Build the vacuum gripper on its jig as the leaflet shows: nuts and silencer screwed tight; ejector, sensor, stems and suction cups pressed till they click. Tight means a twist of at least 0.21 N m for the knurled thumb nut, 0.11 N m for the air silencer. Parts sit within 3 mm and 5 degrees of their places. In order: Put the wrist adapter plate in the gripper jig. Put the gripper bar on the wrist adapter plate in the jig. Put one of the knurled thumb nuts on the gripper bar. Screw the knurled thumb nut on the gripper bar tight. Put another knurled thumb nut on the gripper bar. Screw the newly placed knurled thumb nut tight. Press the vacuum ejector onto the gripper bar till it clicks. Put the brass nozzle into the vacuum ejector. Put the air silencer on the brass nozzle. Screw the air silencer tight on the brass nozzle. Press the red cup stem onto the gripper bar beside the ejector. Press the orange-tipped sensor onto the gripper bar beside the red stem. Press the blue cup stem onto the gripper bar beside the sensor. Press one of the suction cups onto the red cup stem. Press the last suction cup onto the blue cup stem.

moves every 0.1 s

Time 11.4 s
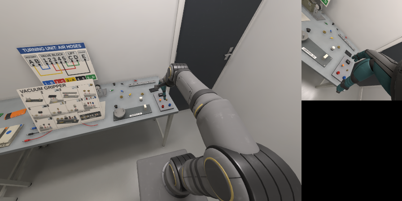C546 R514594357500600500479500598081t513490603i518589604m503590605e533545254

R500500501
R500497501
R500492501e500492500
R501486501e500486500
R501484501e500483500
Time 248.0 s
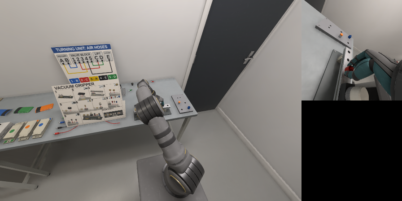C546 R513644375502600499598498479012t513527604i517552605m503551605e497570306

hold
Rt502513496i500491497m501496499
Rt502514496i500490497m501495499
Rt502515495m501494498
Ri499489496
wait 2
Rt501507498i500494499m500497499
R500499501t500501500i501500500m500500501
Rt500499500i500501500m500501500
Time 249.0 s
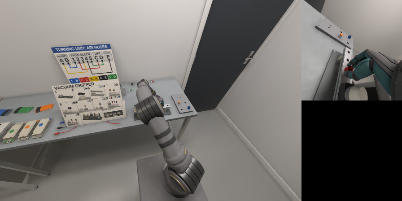C546 R513643375502600499598498479014t513526605i518553606m503552606e497570305

Rt500499500i500501500m500502500
R501500500t500498500i500502500m500502499
R501500500t500497499i500502499m500502499
Rt500494500i500506499m500507499
Rm500506499
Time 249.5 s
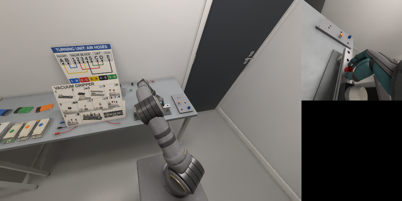C546 R513643375502600499598498479022t513522604i518557605m503557606e497570305

Rm500504500
Rt500498500i500501500m500501500
R501493500
R501481500
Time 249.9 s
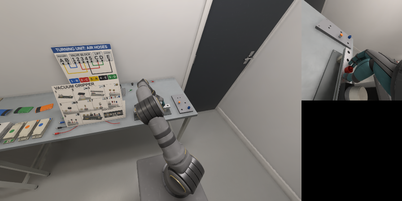C546 R513643375502600499598498479029t513519604i518560605m503561605e497570305

R503466501t500501500i500499500m500498500
R506453503500499500500
R518454509500496500500
R535464519500492500500
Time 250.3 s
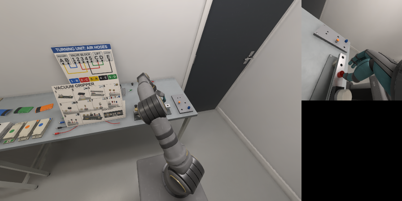C546 R514630376502600499598498480027t513520604i518560605m503559605e500566303

R551480526500489500500
R560491530500487501500
R565497529500486501500
R567499526500486501500
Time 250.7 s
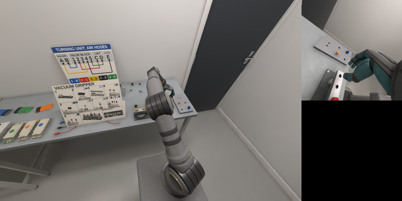C546 R531625384501600499600499493027t513520604i518559605m503559605e506565306

R568501523501486500500
R568505521501486500500
R559516517501487500500
R543533512
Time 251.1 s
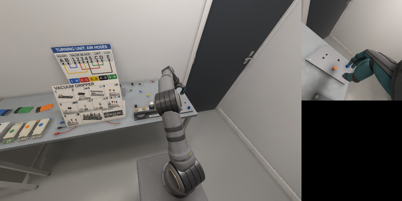C546 R553627391500600499600500508027t513520604i518559605m503559605e514565311

R524545506500494501500
R510550502
R503545501
R501538500501500500500
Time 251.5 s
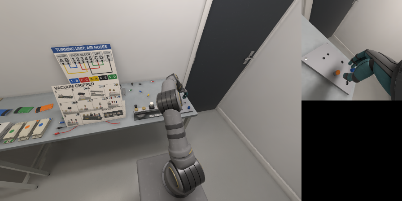C546 R559641393500600499599501513027t513520604i518559605m503559605e515569315

R501527500
R500516500
R500507500
R500502500
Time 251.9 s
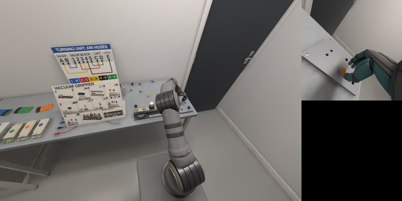C546 R559648393500600500599500513027t513520604i518559605m503559605e515572316

hold
hold
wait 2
R500507502
R500515504
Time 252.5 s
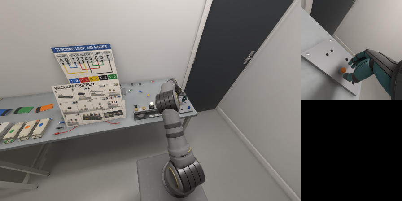C546 R559649393500600500599500513027t513520604i518559605m503559605e515572317

R500521504
R500521503t500502500i500498500m500497500
R500515501t500504500i500496500m500495500
R500509500t500504500i500496500m500495500
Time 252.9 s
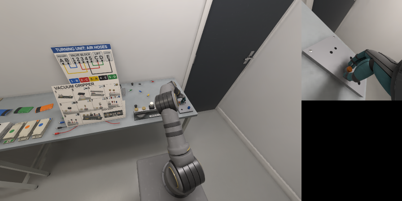C546 R559655394500600500599500513023t513521604i518558605m503556605e514576319

Rt500504500i500496500m500495500
Rt500504500i500496500m500495500
Rt500504500i500496500m500495500
Rt500504500i500495500m500495500
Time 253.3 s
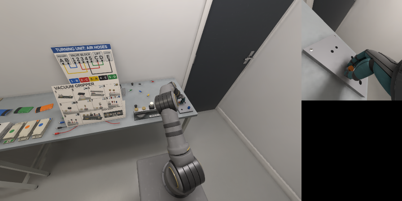C546 R559656394500600500599500513013t513526604i518553605m503550605e514576319

Rt500504500i500495500m500494500
Rt500501500i500499500m500499500
Rt500507498i500497499m501498499
Rt501512496i499494498m501497498
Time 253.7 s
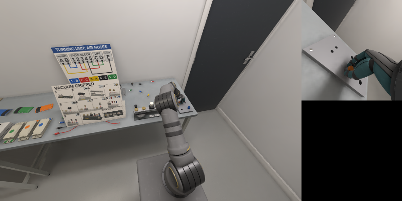C546 R559656394500600500599500513010t513527605i518551606m503548606e514576319

Rt501514495i499492497m500496497
Rm500495497
R501493500t501514495i500490496m500493497
R501480500
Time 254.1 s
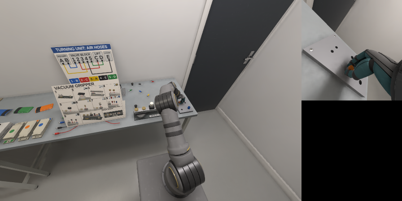C546 R559656394500600500599500513008t513529604i518550605m503548605e514576319

R501463500t500513496i499491497m501494498
R500449500t500509497i499494498m501496498
R500439500
R499433500500501500500
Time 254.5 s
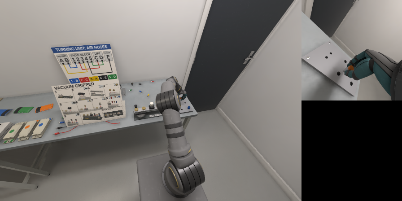C546 R559642394500600500599500513009t513528604i518550605m504548605e515570315

R491436496500505500500t500510497
R475447490499511500500t500512496i499493497m500495498
R458464483499517500500t501513496i499492497
R444481478499521500500t501514496i499491497
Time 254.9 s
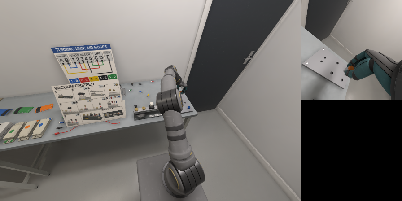C546 R552624392500600500600500504008t513528604i518550605m503548605e514566311

R439492474500524500500
R437498470500525500500
R441505469499524500500m501494498
R446514469499522500500
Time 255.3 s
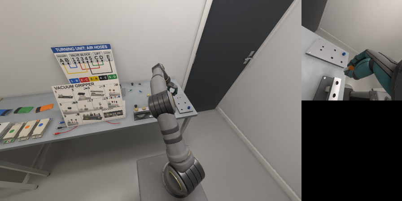C546 R533622383500600501597500478008t513528604i517550605m503548606e507565308

R459525475499518500500
R474536484
R488540492499506500500
R496537497
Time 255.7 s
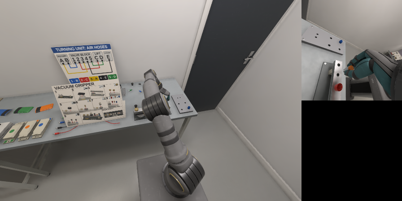C546 R522631376500600500593500463008t513528605i517550605m504548606e502568307

R500528499
hold
R501507500
hold
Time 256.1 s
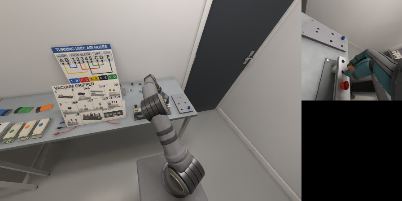C546 R522638376500600500593500462008t513528605i517550605m504548606e501570308

hold
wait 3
R500501500499500500500
R500503501498500500500
R500504501
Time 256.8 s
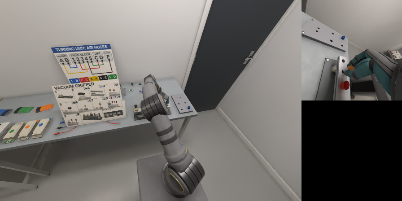C546 R522639376500600499593499462008t513528605i517550605m504548606e501570309

R500504501
R500503500
R500503500
hold
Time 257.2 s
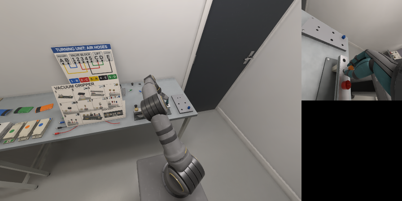C546 R522640376500600498593499462008t513528605i517550605m504548606e501571310

R500502500
R501502500
R501502500
hold
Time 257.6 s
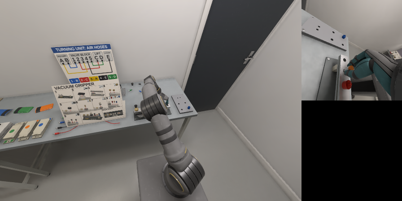C546 R522641376500600498593499462008t513528605i517550605m504548606e501571310

hold
hold
R500501500
R500503500
R500504500
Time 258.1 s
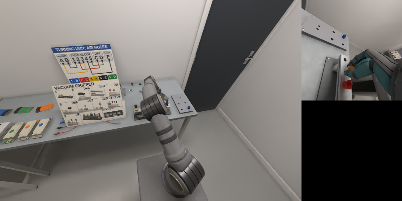C546 R522642376500600498593499462008t513528605i517550605m504548606e500572310

R501505500
R501505500
R501505500
R500504500t499514495i500491497m500494496
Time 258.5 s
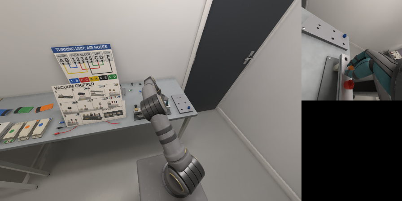C546 R522643376500600498593499462008t513528605i517550605m504548606e500572310

R500505500
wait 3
R500500500
R500497500
R500496500
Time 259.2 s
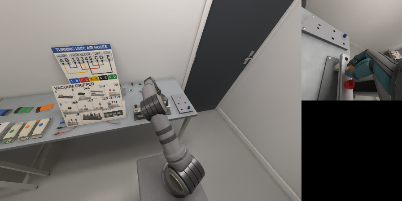C546 R522643376500600498592499462008t513529604i518550605m503548605e500572310

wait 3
R501499500t500506498i499495499m500497499
Rt500499500i500499500m500499500
R501500500i500501500m500501500
Rt500499500i500502500m500502500
R500500500t500499500m500502500
Rt500498500i500503500m500503500
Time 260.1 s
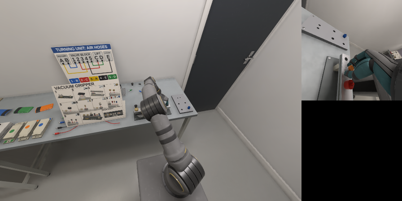C546 R522643376500600498593499462013t513526605i518553606m503551606e500572310

Rt500493500i500506500m500508500
Rt500494500i500505500
hold
hold
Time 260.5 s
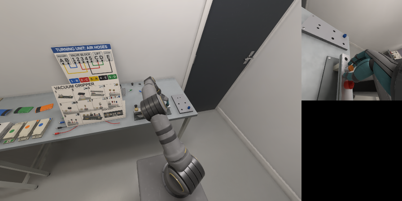C546 R522643376500600498593499462025t513521605i518558606m503558606e500572310

R501488500
R501475500t500499500i499501499m501501499
R503460501500499500500t500497500i499503499m501503499
R508454502500498500500m500503500
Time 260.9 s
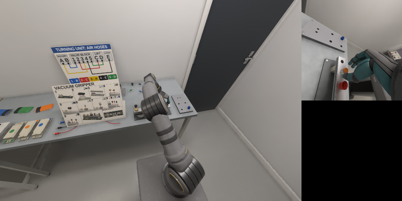C546 R522635376500600498593499463028t513519604i517560605m504560605e501570309

R524459505500493500500
R542470508500489500500
R557483510500485500500
R564492512500483500500
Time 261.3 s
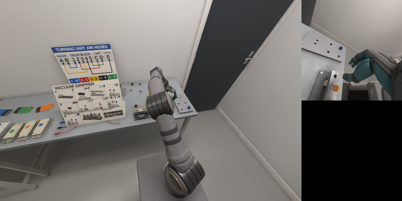C546 R535625379500600498597499474031t513518604i517561605m503561605e506565307

R567497510501482500500
R568499507501482500500
R568500502501482500500
R568501499501482500500
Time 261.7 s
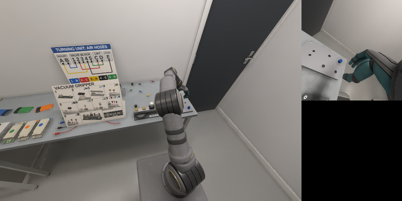C546 R556625381500600499600500494031t513518604i517561605m503561605e513561306

R566506498501482500500
R561513497501483500500
R545527498501487500500
R527540498
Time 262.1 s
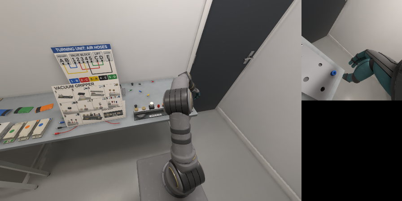C546 R575630380500600499599500511031t513518604i517561605m503561605e520559305

R511547499
R504545500
R501538500
R501531500
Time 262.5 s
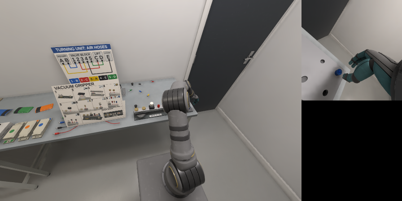C546 R576644380500600499599500513031t513518604i517561605m503561605e520563310

R500520500
hold
R500503500500499500500
hold
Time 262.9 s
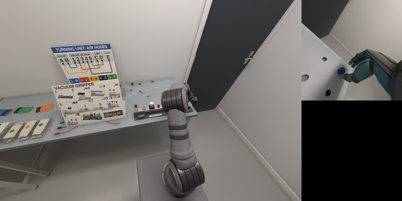C546 R576648380500600500599500513031t513518604i517561605m503561605e520565312

hold
hold
hold
R500508502
R501516504
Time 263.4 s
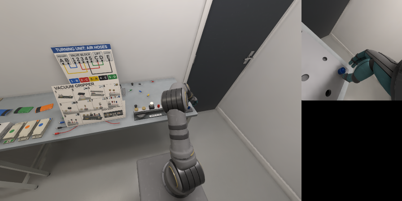C546 R576649380500600500599500514031t513518604i517561605m503561605e520565312

R501521504
R501520503501500500500t500503500i500499500m500497500
R500515501t500506500i500496500m500495500
R500509500m500495500
